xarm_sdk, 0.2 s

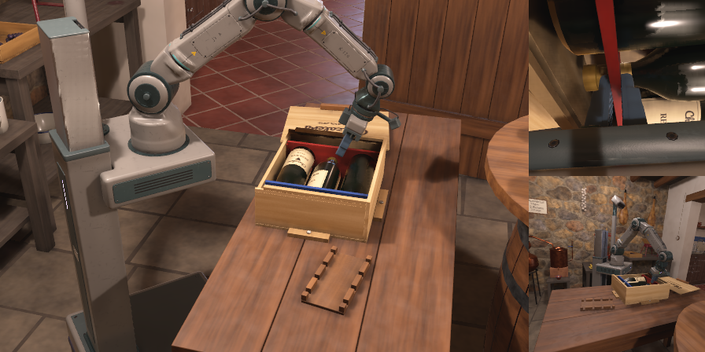R 481 -257 91, -27 27 -93, -70 -71 0, 8. Base. Camera -449 -1513 913, 42 76 -50, 88 -48 0
arm.set_servo_cartesian([481.1, -257.4, 90.6, -180.0, 22.3, -44.7])
arm.set_gripper_position(63)
base.move(0.0, 0.0, 0.0)

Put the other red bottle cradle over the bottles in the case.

arm.set_servo_cartesian([482.2, -257.5, 90.5, -179.9, 22.3, -44.1])
arm.set_gripper_position(179)
